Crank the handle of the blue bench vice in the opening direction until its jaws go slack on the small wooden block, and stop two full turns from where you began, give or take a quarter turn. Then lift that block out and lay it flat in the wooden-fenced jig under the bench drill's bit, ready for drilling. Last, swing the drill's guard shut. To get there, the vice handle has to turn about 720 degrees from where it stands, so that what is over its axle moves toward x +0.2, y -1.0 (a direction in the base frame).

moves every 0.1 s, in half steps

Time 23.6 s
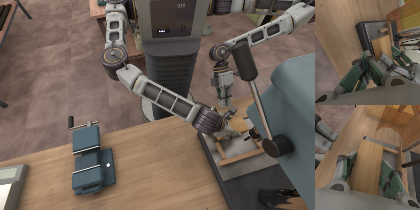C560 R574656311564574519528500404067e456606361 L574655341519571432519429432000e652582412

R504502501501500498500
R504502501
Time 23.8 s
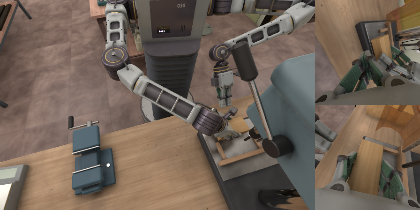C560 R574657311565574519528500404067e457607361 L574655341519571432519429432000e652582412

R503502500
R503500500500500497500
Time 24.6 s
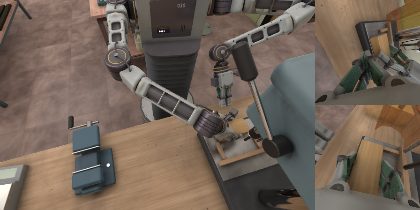C560 R576658310565573519528500404067e458608362 L574655341519571432519429432000e652582412

hold
hold
hold
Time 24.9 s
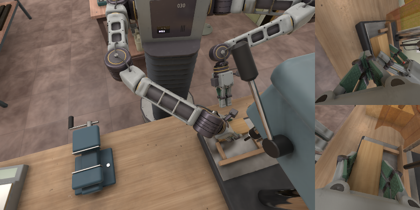C560 R576658310566573519528500404067e458608362 L574655341519571432519429432000e652582412

R497496503500500500518
hold
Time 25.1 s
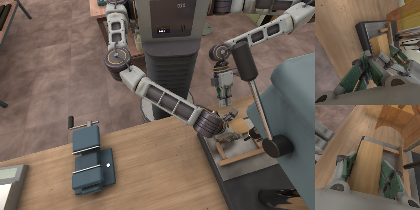C560 R576658310565573519528500404074e458608362 L574655341519571432519429432000e652582412

hold
R497496503
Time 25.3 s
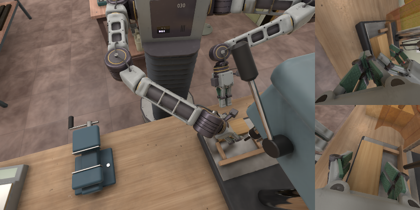C560 R576658310565573520528500404086e458608362 L574655341519571432519429432000e652582412

hold
R493490502
R487480499
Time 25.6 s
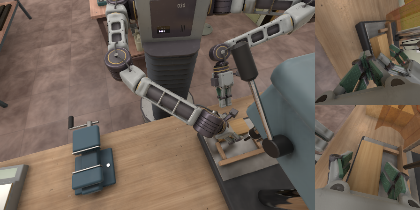C560 R576658310565573520528500404086e458608362 L574655341519571432519429432000e652582412

R480466499
R476458497
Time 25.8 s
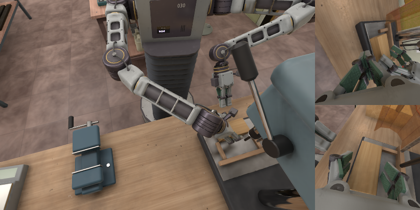C560 R574655310565573520528500404086e456607361 L574655341519571432519429432000e652582412

R476458495
R479462497
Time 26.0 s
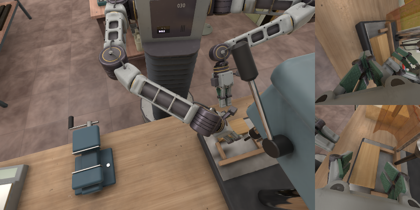C560 R571651309566573519528500404086e454605361 L574655341519571432519429432000e652582412

R484474500
R493486502
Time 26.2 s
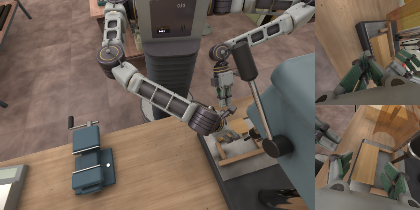C560 R570648308565573519528500404086e453604361 L574655341519571432519429432000e652582412

hold
hold
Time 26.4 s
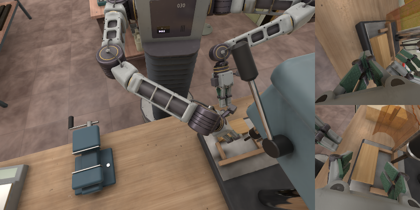C560 R570648309565573519528500404086e453603361 L574655341519571432519429432000e652582412

hold
hold
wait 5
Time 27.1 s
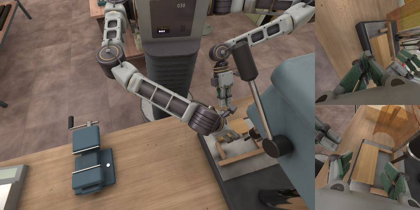C560 R570648309565573520528500404086e453603361 L574655341519571432519429432000e652582412

R482490503 L497502492
R464482505 L496510480
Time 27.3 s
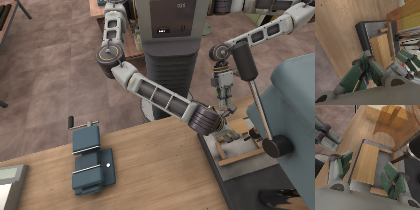C560 R569647309565573520528500404086e452603361 L574655340519571432519429432000e652582412

R440472508 L492520464
R423468512500500500526 L488524453
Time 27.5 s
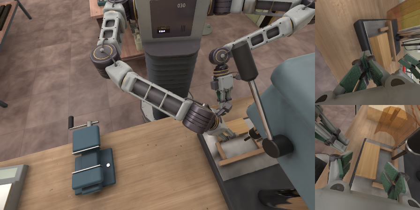C560 R563645309565573519528500404086e445602361 L573658337519571432519429432000e651583409

R410466517 L491526447
R405468523 L495524448e478502467
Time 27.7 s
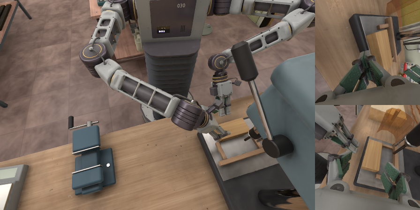C560 R554642311566573519528500404094e436601362 L572661330520571432519429432000e648583405

R406472529 L501514456e483500477
R407476533 L504504461e488500484
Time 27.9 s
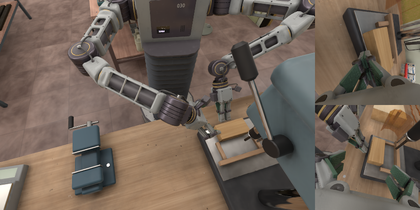C560 R544639313566573518527500404112e425600364 L572663325520571432519429432000e646583402

R407480536 L507500464e489498488
R407480536 L510496464e492500491
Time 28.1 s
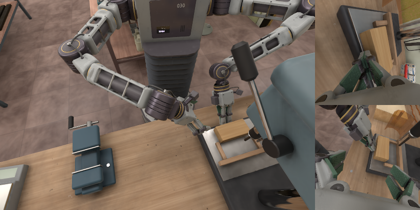C560 R535637317566573518527499404112e416599367 L573664321520571432519429432000e645583401

R409484535 L510496464e492502491
R418482530 L510496464
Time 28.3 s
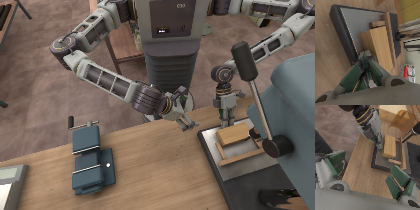C560 R525635320566573518527499404112e407599371 L574663317520571432519429432000e645583401

R439488524 L510498464
R459492517 L510496464
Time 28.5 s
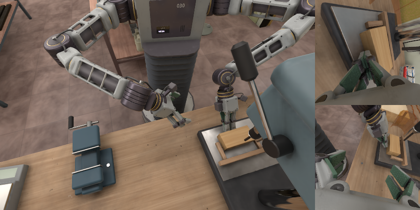C560 R518634322566573518527499404112e401599375 L575663313520571432519429432000e644583400

R480496511 L511496467
Re501492498 L509498471
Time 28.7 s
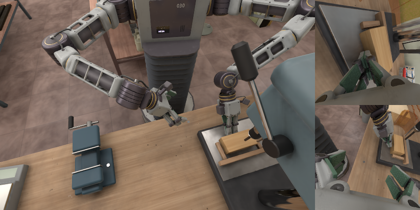C560 R515634323566573519528500404112e399599376 L576663309519571432519429432000e644583399

L508498475
R499496502 L506496481
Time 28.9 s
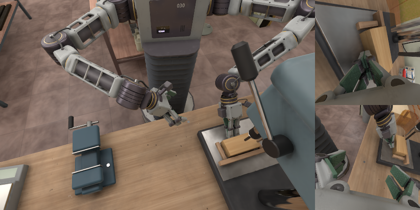C560 R516634323565573519528500404112e399598376 L577664306519571432519429432000e643583398

hold
hold
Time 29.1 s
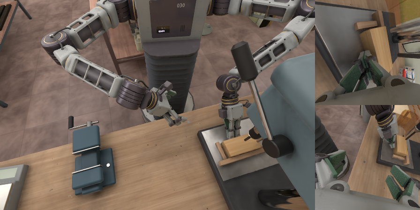C560 R515634323565573519528500404112e399598376 L577664306519571432519430432000e643583398

hold
hold
hold
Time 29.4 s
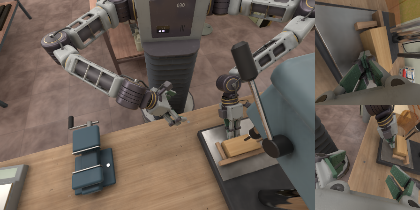C560 R515634323565573519528500404112e399598376 L577664306519571432519430432000e643583398

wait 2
R502498501
hold
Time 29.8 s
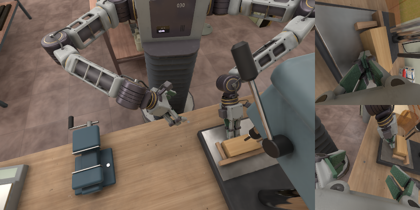C560 R516634323565573519528500404112e399598376 L577664306519571432519430432000e643583398

hold
hold
L501496496
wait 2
L499494507
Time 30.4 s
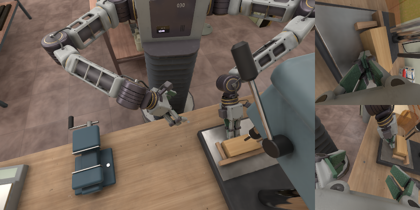C560 R516634323565573519528500404112e399598376 L577664306519571432519430432000e643583398

L496490526498502499500
L488486556500506500500e514492520
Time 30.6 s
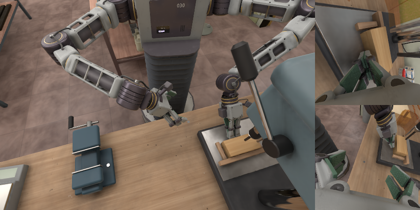C560 R516634323565573519528500404112e399598376 L577663307519571432519429432000e644583399

L483482583500508500500
L494474595500510500500
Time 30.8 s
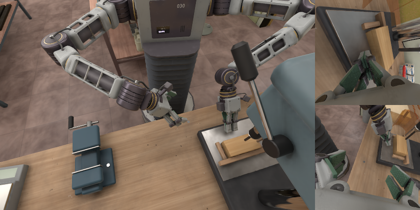C560 R516634323565573519528500404112e399598376 L575661316517571431516429431000e647582403

L515468595500512500500
L539464577500512500500
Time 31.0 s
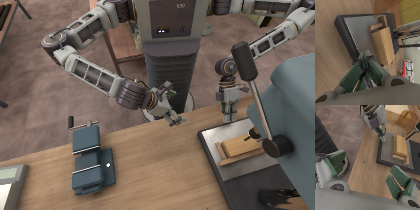C560 R516634323565573519528500404112e399598376 L577658326514571430513429431000e653584412

L557466550500510500500
L565466532500508500500
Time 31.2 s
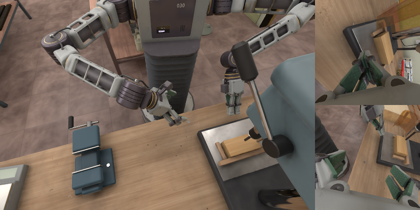C560 R516634323565573519528500404112e399598376 L583654331511570430511429431000e659587424

L564466527500506500500
L566466525500508500500
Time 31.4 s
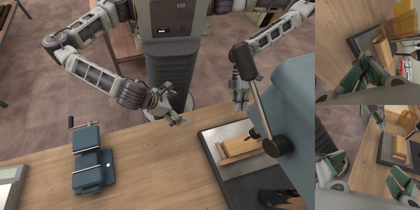C560 R516634323565573519528500404112e399598376 L590651334509570429509429430000e663591436

L567466524503508500500
L575464518501508498500
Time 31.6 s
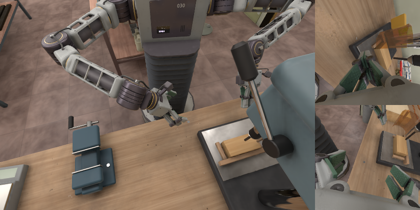C560 R516634323565573519528500404112e399598376 L597648336507571430507429430000e665597448

L577464512500510500500
L582466492500510500500
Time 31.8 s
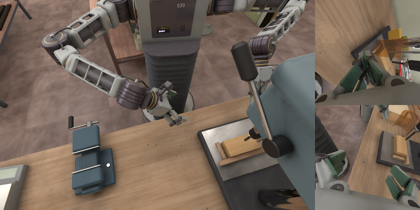C560 R516634323565573519528500404112e399598376 L605644337504571429504429430000e665602458

L587470467500512500500
R497498500 L577480442501512498500
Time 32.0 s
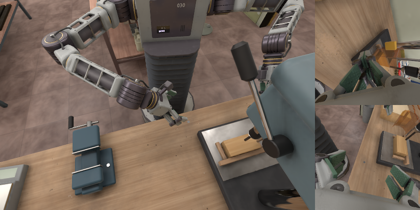C560 R516634323565573519528500404112e399598376 L615641334501571429502429429000e665605462

L567490423500512500500
L554494414498510499500
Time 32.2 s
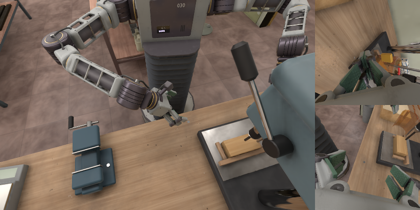C560 R516634323565573519528500404112e399598376 L622640326498571430498430429000e665602459

L547494416498510499500
L526494425
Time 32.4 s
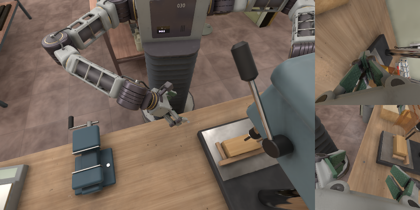C560 R516634323565573519528500404112e399598376 L628640316495571430496429429000e665599453

L501494438498504499500
L477494477498498499500
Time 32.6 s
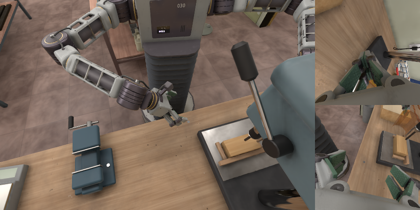C560 R516634323565573519528500404112e399598376 L629640309494571430495429430000e665595446

L460496521498492499500
L448496553498488499500
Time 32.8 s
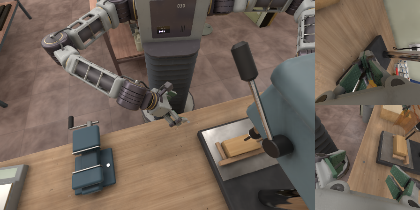C560 R516634323565573519528500404112e399598376 L626640310496571429496429430000e665595446

L442496561500486500500
L433498556500486500500
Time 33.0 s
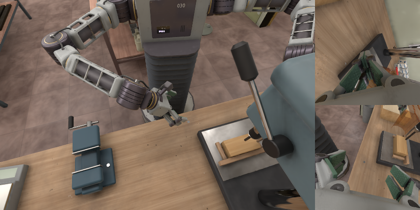C560 R516634323565573519528500404112e399598376 L620640317500570429500429430000e665597449

L425498546500486500500
L419498532500486500500
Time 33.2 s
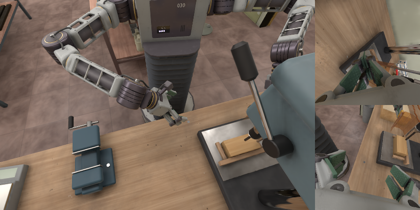C560 R516634323565573519528500404112e399598376 L613640322503570429503429430000e665597448

L414498523500486500500
L411498510501486498500e484458417
